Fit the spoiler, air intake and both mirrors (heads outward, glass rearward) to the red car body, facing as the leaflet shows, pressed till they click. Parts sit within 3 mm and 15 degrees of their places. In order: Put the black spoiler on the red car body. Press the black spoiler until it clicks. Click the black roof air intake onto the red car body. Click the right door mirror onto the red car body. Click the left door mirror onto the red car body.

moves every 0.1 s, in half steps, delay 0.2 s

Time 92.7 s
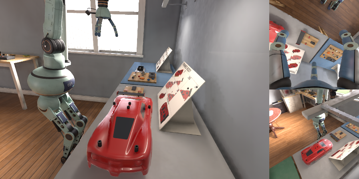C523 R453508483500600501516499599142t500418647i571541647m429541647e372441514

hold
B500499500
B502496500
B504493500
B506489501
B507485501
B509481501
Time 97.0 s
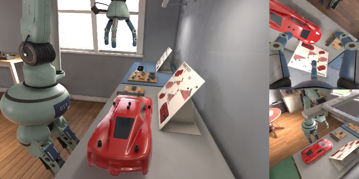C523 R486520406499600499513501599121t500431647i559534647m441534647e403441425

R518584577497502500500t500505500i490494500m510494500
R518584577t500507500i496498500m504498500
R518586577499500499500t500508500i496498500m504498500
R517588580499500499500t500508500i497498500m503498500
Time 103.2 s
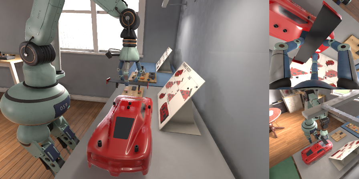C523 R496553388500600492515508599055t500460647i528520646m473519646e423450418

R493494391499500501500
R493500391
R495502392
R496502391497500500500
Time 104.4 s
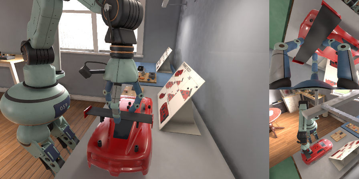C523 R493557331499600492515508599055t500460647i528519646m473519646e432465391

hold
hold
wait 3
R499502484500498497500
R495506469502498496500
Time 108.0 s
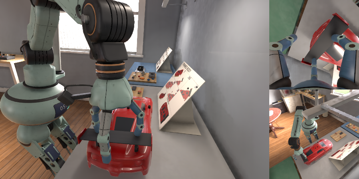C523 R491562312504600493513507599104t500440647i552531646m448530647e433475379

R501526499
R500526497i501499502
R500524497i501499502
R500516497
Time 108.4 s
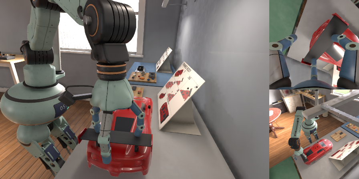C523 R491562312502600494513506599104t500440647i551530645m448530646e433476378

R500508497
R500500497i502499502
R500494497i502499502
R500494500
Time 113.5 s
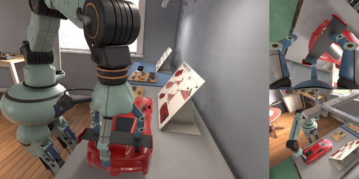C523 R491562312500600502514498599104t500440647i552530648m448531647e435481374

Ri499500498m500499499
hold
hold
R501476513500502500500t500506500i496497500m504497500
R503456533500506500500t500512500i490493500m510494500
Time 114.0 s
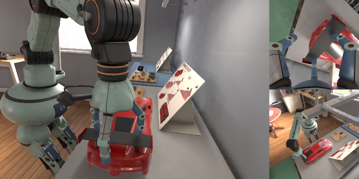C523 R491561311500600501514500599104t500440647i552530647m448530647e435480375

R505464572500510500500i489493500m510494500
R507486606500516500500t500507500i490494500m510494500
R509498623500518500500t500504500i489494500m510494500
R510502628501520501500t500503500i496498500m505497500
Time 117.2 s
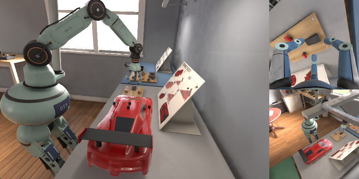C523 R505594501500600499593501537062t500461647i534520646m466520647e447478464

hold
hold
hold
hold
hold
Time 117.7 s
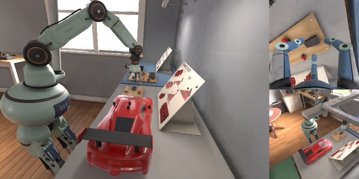C523 R505595500500600500593500537062t500461647i534520646m466520647e447478464

R500518500
R500536500
R500542500
R499538499
R499522499
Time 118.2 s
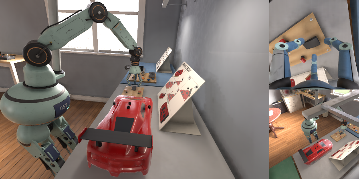C523 R505600500500600500593500537062t500461647i534520646m466520647e449481465

R500508500
hold
hold
Rt500512500i490494500m510494500
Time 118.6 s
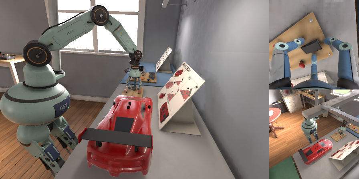C523 R505603500500600500593500537062t500461647i534520646m466519646e450483465

hold
Rt500512500i490494500m510494500
Ri496498500m504497500
Rt500505500i496498500m504498500
Rt500505498i495497498m505497498
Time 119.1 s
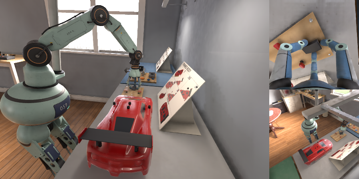C523 R505603500500600500593500537039t500473647i524514646m476514647e450483465

Rt500514494i483490492m517490492
Rt500522489i474485485m527484484
hold
R501500499t500518492i479488489m522487488
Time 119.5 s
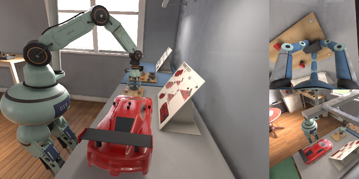C523 R505604500500600500593500537032t500476646i520512645m479512646e450483465

Rt500516493i483490491m519488490
hold
Rt500518492i480489489m522486488
R500484500t500522490i476486486m526484484
R501454499t500523489i474486485m527483483
R499434479
R496434446t500517493i481489490m521486488
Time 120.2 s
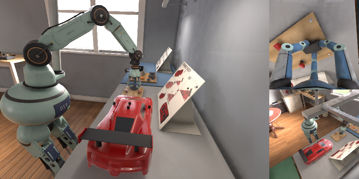C523 R505601500500600500593500537031t500476645i520511645m479512645e448480464

R497442418t500515494i483490492m519487490
R496454402t500517493i482489491m520486489
R494466398t500520491i479488488m523485486
R495468395t500522489i476486485m526483484
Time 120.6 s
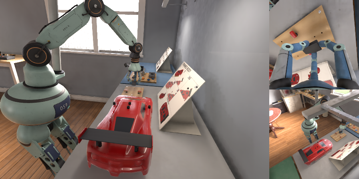C523 R505588487500600500593500537031t500476646i520511645m479512646e443469454

R495468395t500523488i475485484m527483482
R495468392t500523489
R496470397i475486485m527482483
R496470397
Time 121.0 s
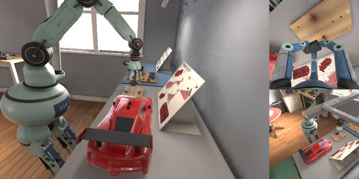C523 R503580461500600501593500537031t500476646i519511645m479512645e439461442

R495468392
R495468395t500520490i478487487m524483485
R495468395t500522489i475485485m527482483
R496468394
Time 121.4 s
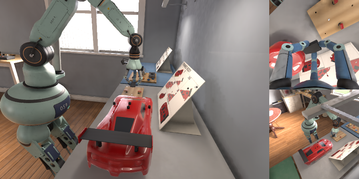C523 R502573441500600501593499537031t500476646i519511645m479512645e434456432

R496470394
R495470395
R495468395
R495468395
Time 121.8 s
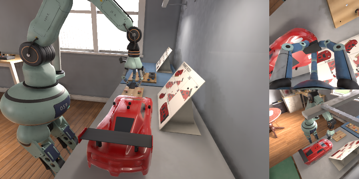C523 R501567418500600501593499537031t500476646i519511645m479512645e430453424

R495470395496500501500
R495470395
R496472397
R496474394
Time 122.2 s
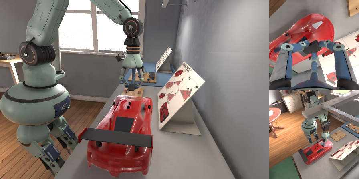C523 R500560395500600500593500537031t500476646i519511645m479512645e428453416

R496478399
R496484408m526481483
R498498431t500520490i478487487m524483485
R498514466t500517493i482490491m520485489
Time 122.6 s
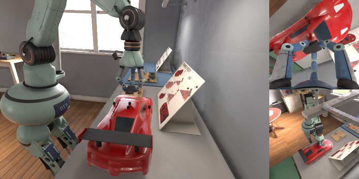C523 R499554373500600500593500537031t500476646i519511645m479512645e429456408

R500518489t500516494i484490492m518486490
hold
Rt500516493m519486489
hold
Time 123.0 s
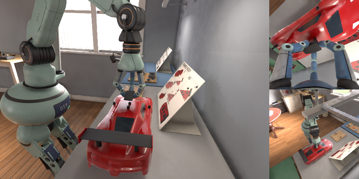C523 R499557366500600500593500537031t500475646i519511645m478511646e430457405

hold
hold
Ri485491492m518487490
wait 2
R499514501500498500500
R497526503497498500500
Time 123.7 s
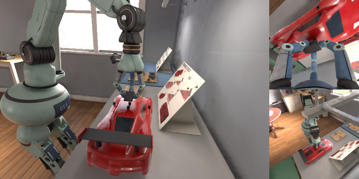C523 R499557366500600499593500537031t500475646i519511645m478511646e430457406

R500524503497498500500
R500518503
R500514500
R500512500
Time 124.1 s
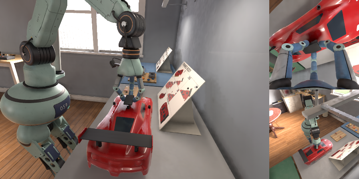C523 R499561366500600498592501538031t500475646i519511645m478511646e431458405

hold
hold
hold
R500506500
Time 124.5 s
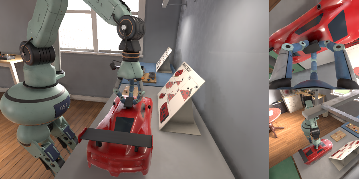C523 R499563366500600498592501538031t500475646i519511645m478511646e432459405

R500512500
R500514500i485490492m519486489
R500518500t499519491i483488490m522484487
R500522500500500500500t499521490i480486489m524483485
R500522500t500523489i475486484m528485483
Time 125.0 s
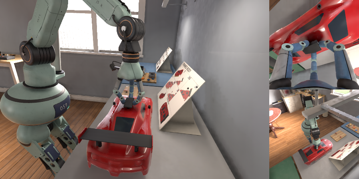C523 R499564366500600498592501538031t500475646i519511644m479511645e432459405

R499522501
R499520501
R500512500i477486486
R500502497
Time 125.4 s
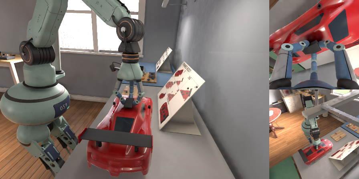C523 R499565366501600497592500538029t500476645i517511643m480513645e432459405

R500496497
R500490500
hold
hold
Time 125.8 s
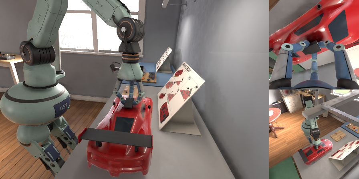C523 R499564366500600498593501538029t500476645i517511644m480513645e432459405

Rt500517492i482489490m521487488
R499494499t500506498i493496497m508495497
Rt500499500i501500500m499500500
Rt500497500i502501500m497501500
Rt500495500i504502500m496502500
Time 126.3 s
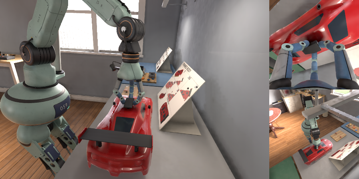C523 R499564366500600498592500538033t500474646i519512644m478514646e432459405

R500494500t500494500i507504501m494503500
R501474504t500495500i508504501m494502500
R504454519500498500500i506503502
R508460558500492500500t500499500
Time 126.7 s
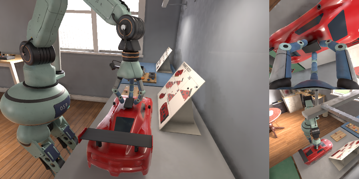C523 R499561367500600498592500538045t500469646i525515645m473516646e431458406

R516482598500486500500m500500501
R519508617501484501500m500500501
R518526618501484501500
R518538618503484500500
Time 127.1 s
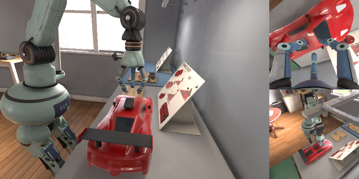C523 R502556385500600498589501546049t500468646i528516646m471516647e429454414

R518542615503486500500
R518544615503486500500
R518544615501484499500
R518544612501484499500
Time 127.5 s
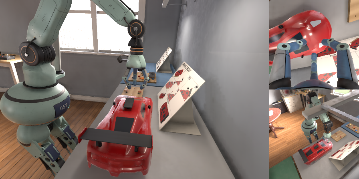C523 R506566413500600498582501557049t500468646i528516646m471516647e432456422

R518542612503486500500
R518542615503486500500
R518542615503484500500
R518544615501484499500
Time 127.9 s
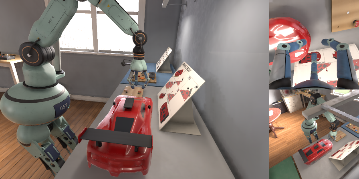C523 R510576438500600499575501566049t500468646i528516646m471516647e439460431

R519544614501486499500
R519544614503486500500
R518542609503484500500
R514540599501486499500
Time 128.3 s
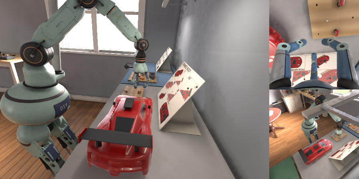C523 R514585463500600499567501574049t500468646i528516646m471516647e446468443

R512534577501490499500
R506530544
R502526514503498500500
R501516501
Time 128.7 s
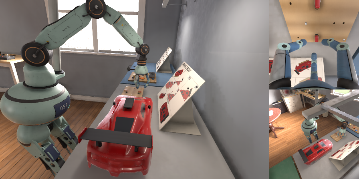C523 R515592477500600499563501578049t500468646i528516646m471516647e451476452

hold
hold
hold
hold
R500500500
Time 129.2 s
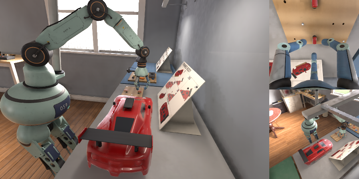C523 R516594477500600500562500578049t500468646i528516646m471516647e452477452

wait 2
R501518501
R501534501
R501540501
R500536500499502499500
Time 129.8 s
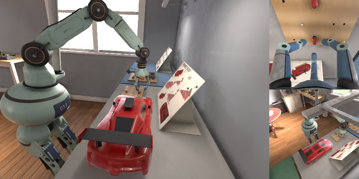C523 R516598477500600500562500578049t500468646i528516646m471516647e453480453

R500522500
R499506501500500500500
hold
hold
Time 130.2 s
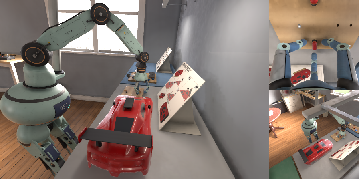C523 R516603477500600500563500578049t500468646i528516646m471516647e454482453

Rt500505501i495497500m506497500
Rt500511501i490494500m511494500
Rt500511500i490494500m511494499
Rt500513500i490494500m511493500
Rt500507500i495497500m505497500
Rt500507497i491495496m509495496
